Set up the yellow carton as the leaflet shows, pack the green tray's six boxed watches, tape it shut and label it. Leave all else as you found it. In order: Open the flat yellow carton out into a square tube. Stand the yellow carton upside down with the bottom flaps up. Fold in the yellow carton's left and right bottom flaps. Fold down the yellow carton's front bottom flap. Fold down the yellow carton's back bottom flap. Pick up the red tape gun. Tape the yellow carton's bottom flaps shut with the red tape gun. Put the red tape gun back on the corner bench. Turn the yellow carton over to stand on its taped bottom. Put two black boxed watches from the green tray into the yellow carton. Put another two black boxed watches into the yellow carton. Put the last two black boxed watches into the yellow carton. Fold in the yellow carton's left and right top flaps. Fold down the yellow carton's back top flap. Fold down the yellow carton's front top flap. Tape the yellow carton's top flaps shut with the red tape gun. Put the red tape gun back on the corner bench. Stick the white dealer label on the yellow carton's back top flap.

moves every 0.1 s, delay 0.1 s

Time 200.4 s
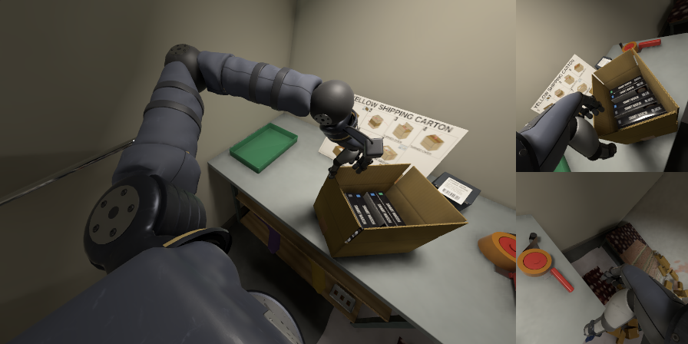C548 R666580252486599507590515458091t515494624i521599625m504599625r487599622l472600605e623542181 L560583328500600500404500472064t515493624i521414625m504413625r487414622l473412609e468532359 E548548

B477498577
R499500501 B478498574
R500500500 B479498569
B480499563
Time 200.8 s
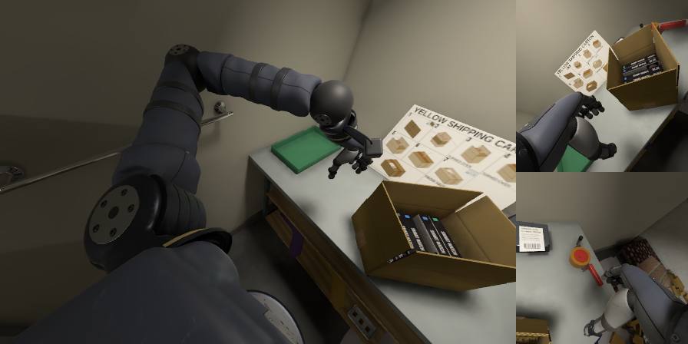C548 R666580252486599507590515458091t515494624i521599625m504599625r487599622l472600605e623542181 L560583328501600500404501472064t515493624i521414625m504413625r487414622l473412609e468532359 E548548

L501500499 B483499554
R501500498 B486499545
B490499536
L502500500 B493499523
